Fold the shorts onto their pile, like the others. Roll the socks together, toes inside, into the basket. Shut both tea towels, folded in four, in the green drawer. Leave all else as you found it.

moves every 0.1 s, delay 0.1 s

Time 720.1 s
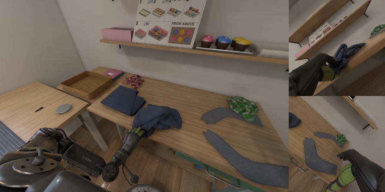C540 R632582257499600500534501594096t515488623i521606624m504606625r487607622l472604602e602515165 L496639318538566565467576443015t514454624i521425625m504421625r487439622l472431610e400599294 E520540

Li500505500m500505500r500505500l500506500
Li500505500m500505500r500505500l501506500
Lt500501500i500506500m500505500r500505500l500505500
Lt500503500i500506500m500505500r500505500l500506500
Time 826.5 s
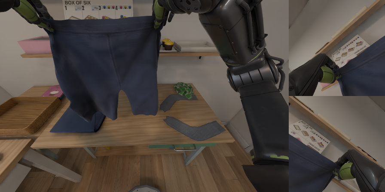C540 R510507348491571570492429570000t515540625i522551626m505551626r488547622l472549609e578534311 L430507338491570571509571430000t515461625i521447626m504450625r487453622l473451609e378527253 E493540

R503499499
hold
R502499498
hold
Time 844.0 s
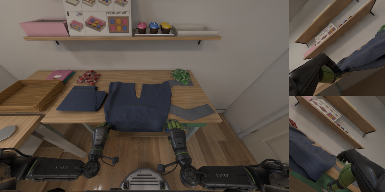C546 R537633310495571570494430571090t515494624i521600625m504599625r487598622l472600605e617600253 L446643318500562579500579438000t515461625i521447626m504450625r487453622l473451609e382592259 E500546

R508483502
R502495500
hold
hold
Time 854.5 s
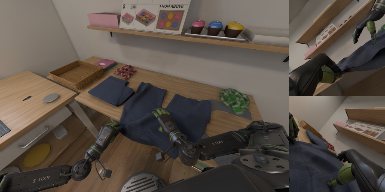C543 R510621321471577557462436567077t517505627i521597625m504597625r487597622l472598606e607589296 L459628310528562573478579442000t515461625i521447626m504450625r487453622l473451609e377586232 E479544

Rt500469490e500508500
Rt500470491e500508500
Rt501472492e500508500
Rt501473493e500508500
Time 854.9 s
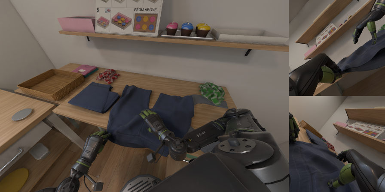C543 R502621321466577554457436564076t516506625i521597625m504597625r487597622l472598606e601589304 L452629306522562576483579441000t515461625i521447626m504450625r487453622l473451609e377586221 E474543

Rt501475494e500508500
Rt502478495e500508500
Rt503480495e500508500
R500508498e500507501
Re500507501
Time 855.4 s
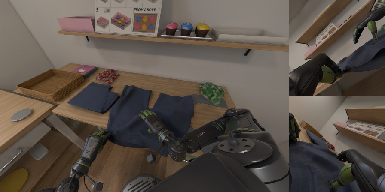C543 R501622321466577554457436563075t515506624i521597625m504597625r487597622l472598606e601589304 L452629305521562576483579441000t515461625i521447626m504450625r487453622l473451609e377586221 E474543

Re500507501
Rt504480497e500507501
Rt505480497e500507501
Re500507501
Re500507501
Re500507501
R500505499 L500500500
R500501499t506480497
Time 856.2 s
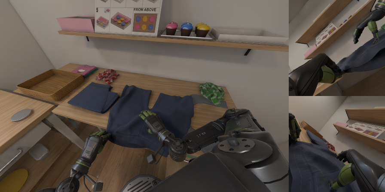C543 R501622320465577554456436563076t515506623i521597625m504597625r487597622l472598606e601589304 L452629305521562576483578440000t515461625i521447626m504450625r487453622l473451609e377586220 E474543

R500496499
R500492498
R500490499t501489498
R501490499t499495499 L500500499
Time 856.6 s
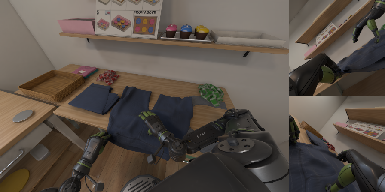C543 R501623320465577553456437564091t521491621i521597625m504597625r487597622l472598606e601590304 L452632305521562576483579441000t515461625i521447626m504450625r487453622l473451609e378588221 E474543

R500493499t495507503e500498503 L500499499
R500497499t495510503e500502503
Rt496509503e500504503
Re501503502
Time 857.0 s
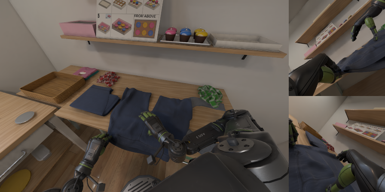C543 R501624320465577554456436564090t517492623i521597625m504597625r487597622l472598606e601590303 L452636305521562576483578440000t515461625i521447626m504450625r487453622l473451609e379589221 E474543

Re501503503
Re501503503
Re501503503
hold
hold
R500499499
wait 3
R492500511t500497500i500503500m500503500r500503500l500502499
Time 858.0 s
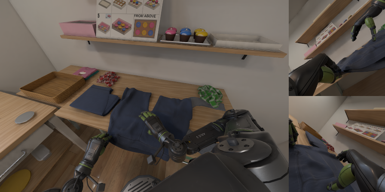C543 R501624320465577554456436563086t515496624i521597625m504597625r487597622l472598606e601590303 L452636305521562575483578440000t515461625i521447626m504450625r487453622l473451609e379589221 E474543

R485498522t500494500i500503501m500507500r500507500l500505498
R484494525
R486492523i500503500
R487490521t500499500
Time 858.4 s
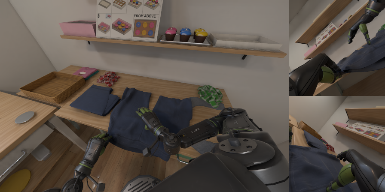C543 R497623328465577553456436564096t515491624i521601626m504603625r487603622l472601604e598590306 L452636305521562575483578440000t515461625i521447626m504450625r487453622l473451609e379589221 E474543

R488490520
R488490521500500500500e490494512
R488490522499499500500
R489490527496495496500
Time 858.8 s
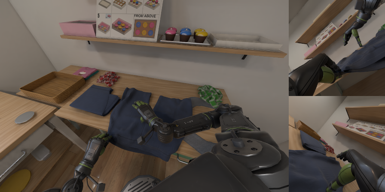C543 R491619337465577553456436564096t515490624i521601626m504604625r487604622l473601604e594589311 L452636305521562575483578440000t515461625i521447626m504450625r487453622l473451609e379589221 E474543

R490489533493491493500
R491486535491490492500
R492486534490489491500
R492486535490489491500e493470515
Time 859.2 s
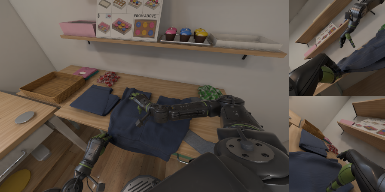C543 R486616350467585542444447564096t515490624i521601626m504604625r487604622l473601604e592580316 L452636305521562575483578440000t515461625i521447626m504450625r487453622l473451609e379589221 E474543

R491487535490489492500e489469516
R490488534490489492500e484469517
R490488533491489492500
R490493531496489490500
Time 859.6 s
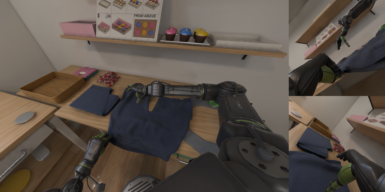C543 R483611365473593524428464560096t515490624i521601626m504604625r487604622l473601604e587567323 L452636305521562575483578440000t515461625i521447626m504450625r487453622l473451609e379589221 E474543

R490499528501489488500
R490504527503490487500
R490505527503490486500
R490505527503490486500
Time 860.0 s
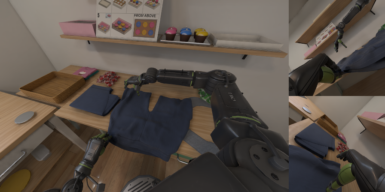C543 R479610379486597519415478548096t515490624i521601626m504604625r487604622l473601604e576559329 L452635305521562575483578440000t515461625i521447626m504450625r487453622l473451609e379589221 E474543

R490505527504490487500
R490505528504490487500
R491504526503491488500
R495502515502494492500
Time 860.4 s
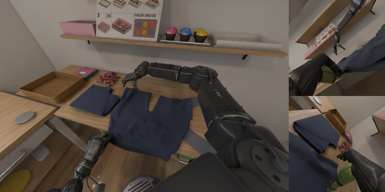C543 R475613392503597522406495534096t515490624i521601626m504604625r487604622l473601604e560558334 L452635305521562575483578440000t515461625i521447626m504450625r487453622l473451609e379589221 E474543

R499500504
hold
hold
hold
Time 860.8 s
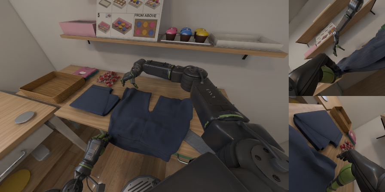C543 R474614396508597524404501528096t515490624i521601626m504604625r487604622l473601604e553558334 L452635305521562575483578440000t515461625i521447626m504450625r487453622l473451609e379589220 E474543

hold
R500499499
hold
hold
R500498499
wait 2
R497501501501501501500t500513501i500491500m500488500r500489500l500490505 Le498503500
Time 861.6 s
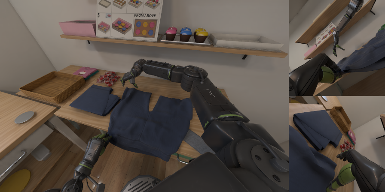C543 R473614396508597524404501528096t515490624i521601626m504604625r487604622l473601604e553558334 L452635305521562575483578440000t515461625i521447626m504450625r487453622l473451609e379589221 E474543

R494504503502502501500
R493506503502503500500i500491499m500488500r500490499l500489504
R492504504501503501500t500505500i500492499m500488500r500489499l500489501
R492506504501503501500i500490500m500488500r500489500
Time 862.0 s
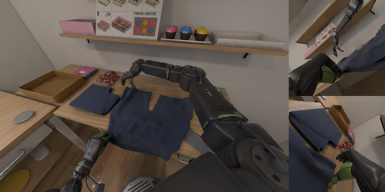C543 R471613397508596526405500531074t515502626i521591626m504592625r487593622l473588609e551558334 L452634305521562575483578440000t515461625i521447626m504450625r487453622l473451609e379588220 E474543

R492505504502503501500t500502498i501489500m500494500r500489500l500500499
R493505504502503500500t500508499i501495500m500495500r500495500l499500499
R493505503501502500500t500510500i500497500r500497500
R493505503501503501500t500503500i500497500l500498500
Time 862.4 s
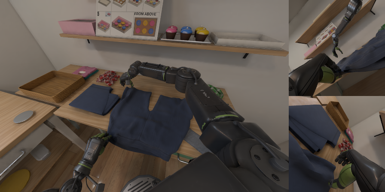C543 R467617400509596527407498536056t515509624i521580625m504580625r487580621l472582609e545560334 L452634305521562575483578440000t515461625i521447626m504450625r487453622l473451609e379588220 E474543

R493505504502503501500t501513499i499491499m500495499
R493505505502503501500t500504500i500498500m500499500
R493505504502503501500t500514498i500495499m500497499
R493505503t499497500i500505500m500502500
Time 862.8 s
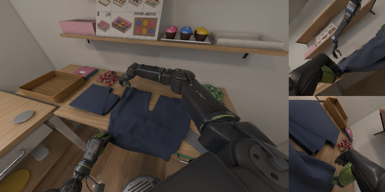C543 R464619402509595528408497539041t516519624i521574625m504576625r487579622l473581609e542561334 L452634305521562575483578440000t515461625i521447626m504450625r487453622l473451609e379588220 E474543

R493504503501502500500
R496502501501502500500
R499500500
hold
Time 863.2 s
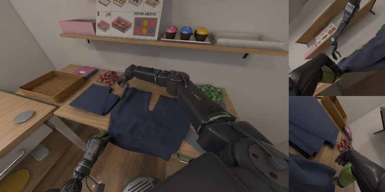C543 R461621404509595530409496542046t515517624i521578625m504578625r487579622l473581609e537563333 L452634305521562575483578440000t515461625i521447626m504450625r487453622l473451609e379588220 E474543

hold
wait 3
R501500499
R501502499
R501504499
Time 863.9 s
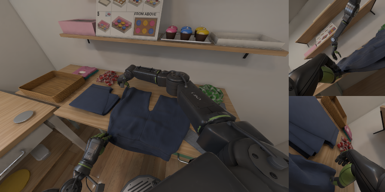C543 R462622404509595530409496542047t515516624i521578625m504578625r487579622l473581609e537563333 L452634305521562575483578440000t515461625i521447626m504450625r487453622l473451609e379588220 E474543

R501505499
R501505499500500501500
R501504499
R501504499
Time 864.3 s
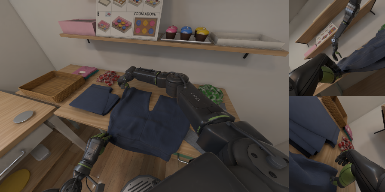C543 R461624404509595530409495542047t515516624i521578625m504578625r487579622l473581609e537564333 L452634305521562575483578440000t515461625i521447626m504450625r487453622l473451609e379588220 E474543

R501505499
R501505499
R501504499
R501504499
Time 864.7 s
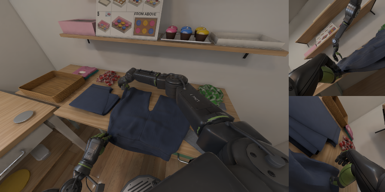C543 R462627404509595530409495542047t515516624i521578625m504578625r487579622l473581609e536566333 L452634305521562575483578440000t515461625i521447626m504450625r487453622l473451609e379588220 E474543

R501504499
R501505499
R500505499
R501505499
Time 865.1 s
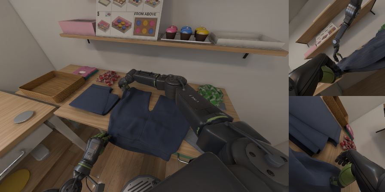C543 R462629404509595530409495542047t515516624i521578625m504578625r487579622l473581609e536567332 L452634305521562575483578440000t515461625i521447626m504450625r487453622l473451609e379588220 E474543

R501504499
R501504499
R501504499
R501503499
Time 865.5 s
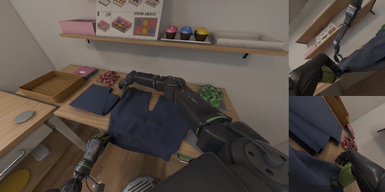C543 R462632404509595530409495542047t515516624i521578625m504578625r487579622l473581609e535569332 L452634305521562575483578440000t515461625i521447626m504450625r487453622l473451609e379588220 E474543

R501501499
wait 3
Rt501499500
hold
hold
Rt500505500i500495500m500496500r500495500l500496500
hold
